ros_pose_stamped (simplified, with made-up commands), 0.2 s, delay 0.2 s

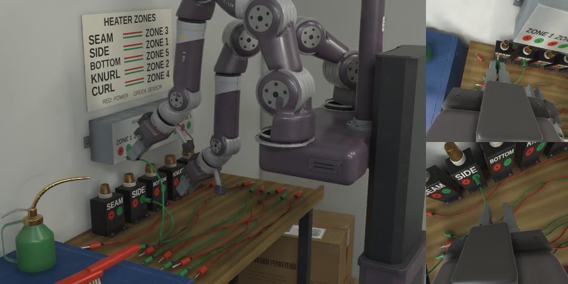R 440 30 112, 68 -16 -72, -22 -98 1, 28. L 470 212 254, 69 2 -72, 4 -100 1, 8. Base. Camera -485 1351 680, 52 -82 -26, -85 -53 -1
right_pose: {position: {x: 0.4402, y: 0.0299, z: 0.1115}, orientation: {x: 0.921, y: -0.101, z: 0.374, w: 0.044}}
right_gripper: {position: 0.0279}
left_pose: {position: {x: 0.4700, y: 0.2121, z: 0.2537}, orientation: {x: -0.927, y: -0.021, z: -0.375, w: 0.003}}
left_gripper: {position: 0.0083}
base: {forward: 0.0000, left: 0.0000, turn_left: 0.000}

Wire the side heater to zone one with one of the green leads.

right_pose: {position: {x: 0.4146, y: -0.0602, z: 0.1249}, orientation: {x: 0.904, y: -0.200, z: 0.368, w: 0.083}}
left_pose: {position: {x: 0.4971, y: 0.1415, z: 0.2478}, orientation: {x: -0.926, y: -0.016, z: -0.378, w: 0.004}}
left_gripper: {position: 0.0000}
base: {forward: 0.0002, left: 0.0000, turn_left: 0.000}
